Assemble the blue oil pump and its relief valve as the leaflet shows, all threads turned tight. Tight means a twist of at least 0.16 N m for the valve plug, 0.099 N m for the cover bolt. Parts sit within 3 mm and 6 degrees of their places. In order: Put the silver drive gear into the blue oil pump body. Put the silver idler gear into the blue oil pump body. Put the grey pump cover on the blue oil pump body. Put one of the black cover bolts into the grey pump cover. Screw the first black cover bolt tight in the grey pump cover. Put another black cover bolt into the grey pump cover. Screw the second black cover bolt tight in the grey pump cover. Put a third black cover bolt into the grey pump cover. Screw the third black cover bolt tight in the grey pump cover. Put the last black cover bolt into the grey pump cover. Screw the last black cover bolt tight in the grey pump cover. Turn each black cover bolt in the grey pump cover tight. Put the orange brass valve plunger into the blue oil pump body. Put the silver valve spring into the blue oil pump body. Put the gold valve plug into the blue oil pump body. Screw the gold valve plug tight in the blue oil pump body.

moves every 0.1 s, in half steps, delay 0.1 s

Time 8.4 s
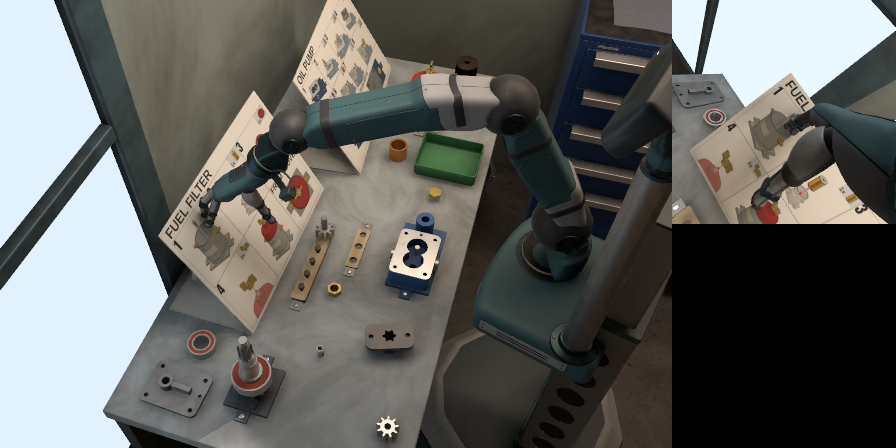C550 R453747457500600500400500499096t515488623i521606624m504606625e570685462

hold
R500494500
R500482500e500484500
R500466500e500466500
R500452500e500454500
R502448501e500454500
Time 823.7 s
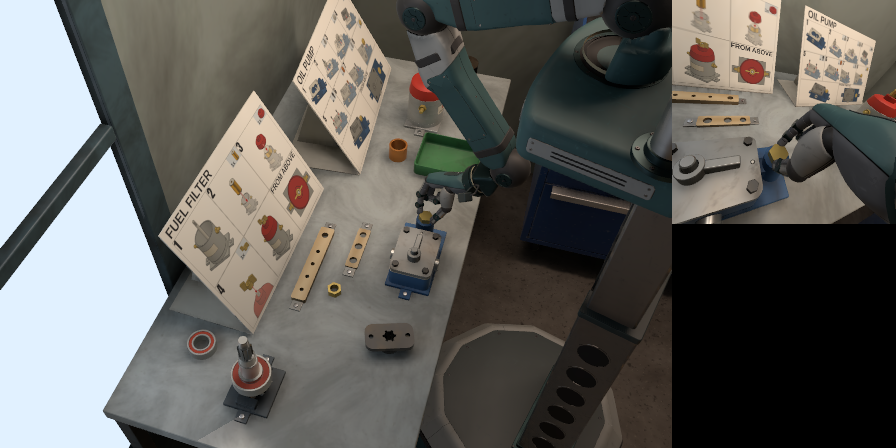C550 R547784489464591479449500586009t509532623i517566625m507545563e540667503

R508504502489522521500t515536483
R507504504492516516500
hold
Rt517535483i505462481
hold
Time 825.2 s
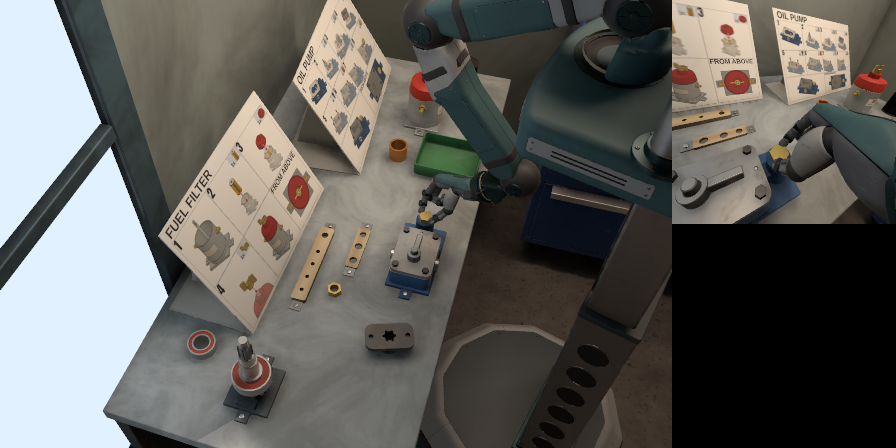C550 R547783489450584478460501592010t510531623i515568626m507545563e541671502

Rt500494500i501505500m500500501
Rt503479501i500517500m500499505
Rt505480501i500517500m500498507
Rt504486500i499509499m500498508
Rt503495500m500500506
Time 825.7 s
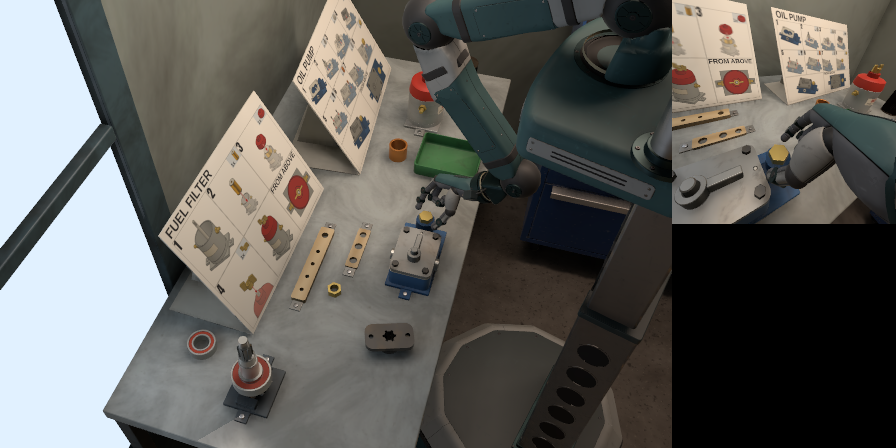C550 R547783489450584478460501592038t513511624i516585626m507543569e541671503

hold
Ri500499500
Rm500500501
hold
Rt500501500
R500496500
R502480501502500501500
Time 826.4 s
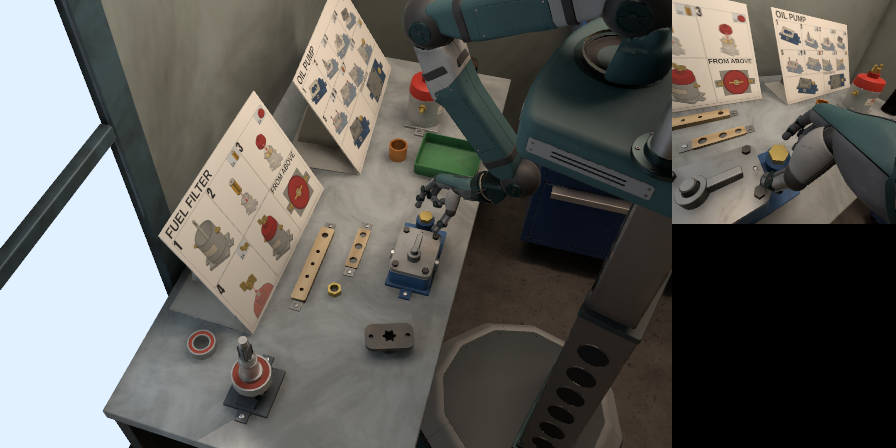C550 R548783489450584478460501592040t515509624i515584625m507544574e541671503

R504466502504498500500
R504464502513490496500
R503468499520480492500
R502474496523476490500
R503478495524474488500
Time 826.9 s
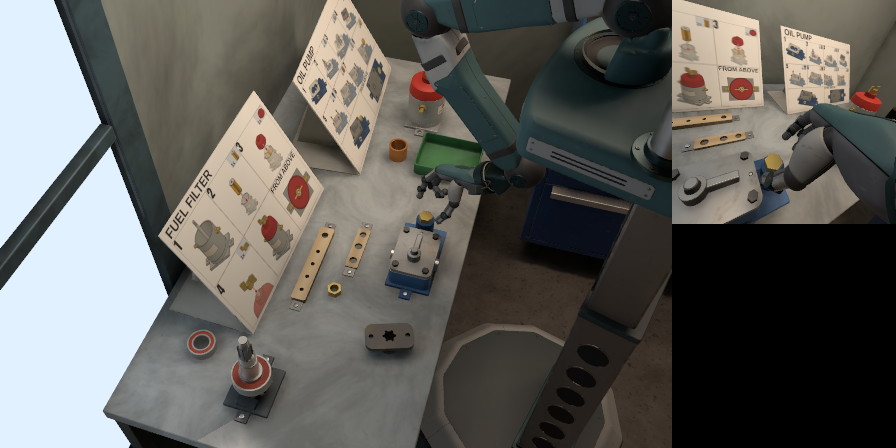C550 R549775489456588483450492586039t515509624i515584625m507544574e539665504

R503480495524474488500
R500478496524474488500
R503480495523474490500
R503480495523474490500
R503480495523474490500
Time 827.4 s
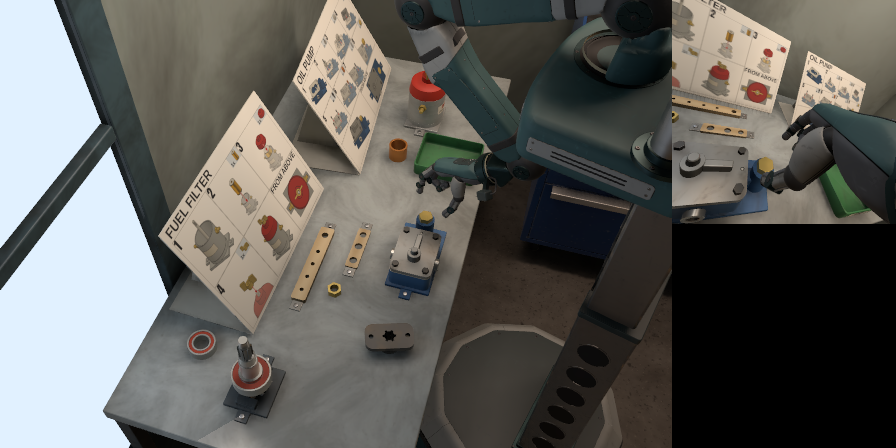C550 R550770488469595495430481569039t515509624i515584625m507544574e537661503

R503480495523474490500
R503480495523474490500
R503482495523476490500
R503484495518478491500
R502488496514484494500
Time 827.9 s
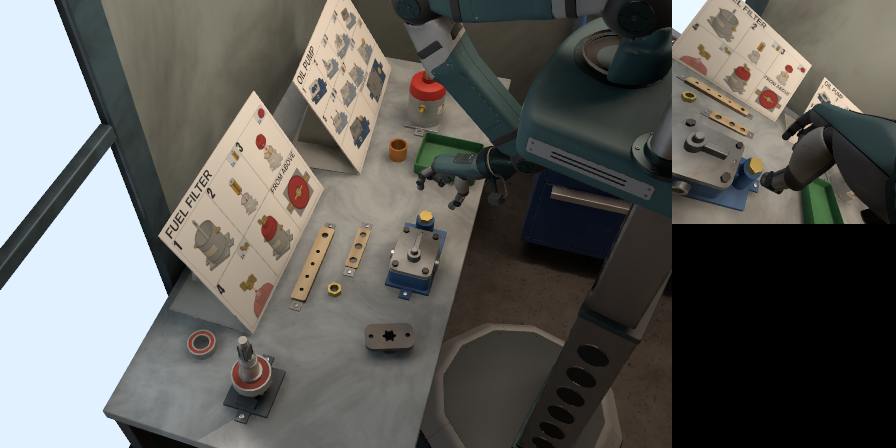C550 R551766488477597507416476549039t515509624i515584625m507544574e535657501

R501494498509490496500
hold
R500500500500500500500
hold
hold
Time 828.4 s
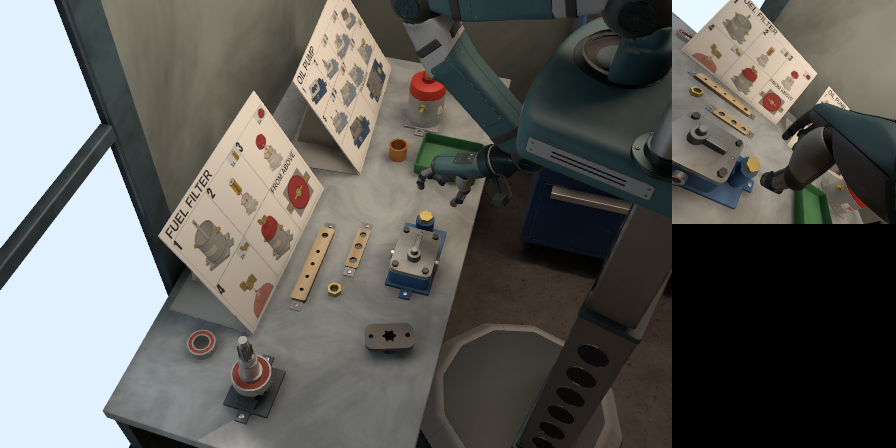C550 R551765487479597511413476543039t515509624i515584625m507544574e534656500

hold
hold
hold
hold
hold
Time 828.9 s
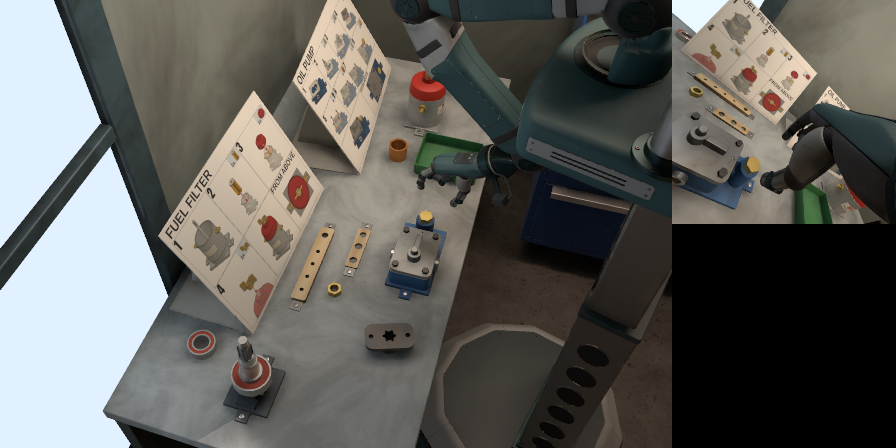C550 R551765487479597511413476543039t515509624i515584625m507544574e534656500

hold
hold
hold
hold
hold
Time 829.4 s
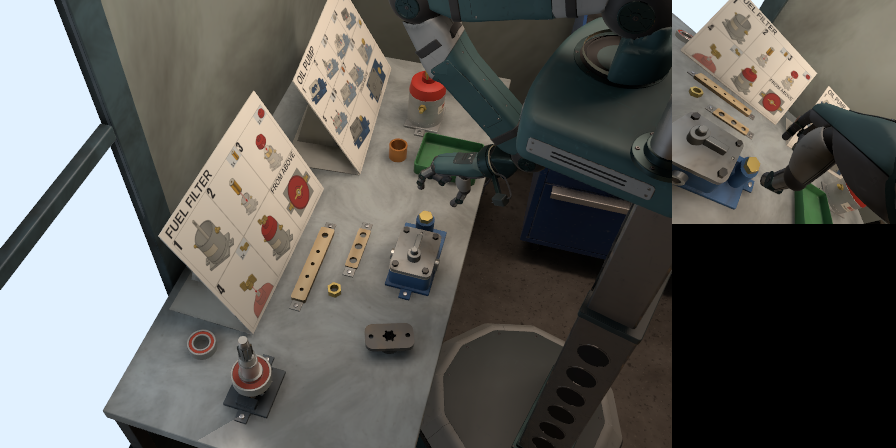C550 R551765487479597511413476543039t515509624i515584625m507544574e534656500

done
